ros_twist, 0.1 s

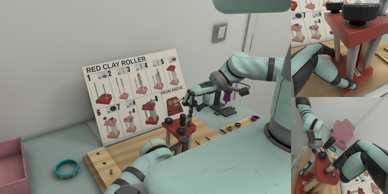R 419 -224 189, 3 34 -94, 33 88 34, 0, tips 18 37 67, 14 40 105, 5 37 62. L 434 -175 36, -1 -68 -74, -100 0 2, 75, tips 15 5 104, 20 -82 107, 6 -85 107. Base. Camera -91 240 614, 76 -45 -48, -51 -86 0

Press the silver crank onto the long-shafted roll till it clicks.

right_twist: {linear: {x: -0.001, y: 0.004, z: 0.057}, angular: {x: 0.00, y: 0.00, z: 0.00}}
right_gripper: {position: 0.000}
right_thumb: {thumb_x: 0.000, thumb_y: 0.000, thumb_z: 0.000}
right_index: {index_x: 0.000, index_y: 0.000, index_z: 0.000}
right_middle: {middle_x: 0.000, middle_y: 0.000, middle_z: 0.000}
left_twist: {linear: {x: 0.000, y: 0.000, z: 0.000}, angular: {x: 0.00, y: 0.00, z: 0.00}}
left_gripper: {position: 0.061}
left_thumb: {thumb_x: 0.000, thumb_y: 0.000, thumb_z: 0.000}
left_index: {index_x: 0.000, index_y: 0.000, index_z: 0.000}
left_middle: {middle_x: 0.000, middle_y: 0.000, middle_z: 0.000}
cmd_vel: {linear: {x: 0.000, y: 0.000}, angular: {z: 0.00}}
